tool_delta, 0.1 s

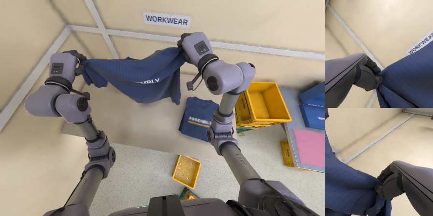R 83 323 382, -15 67 73, -45 -70 55, 0, tips 16 47 121, 22 60 126, 5 61 126, -11 53 122, -29 52 109. L -328 355 338, -8 69 72, -5 71 -70, 0, tips 15 -49 121, 22 -60 126, 5 -58 125, -11 -53 122, -29 -54 109. Base. Camera 886, 0 93 36, 100 0 0

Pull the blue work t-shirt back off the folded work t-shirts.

R494514494496498499500t506531480i498474488m500484492r500498500l500500500 L497484493504500500500t506469479i498526489m500513494r500500500l500500500 B500500500
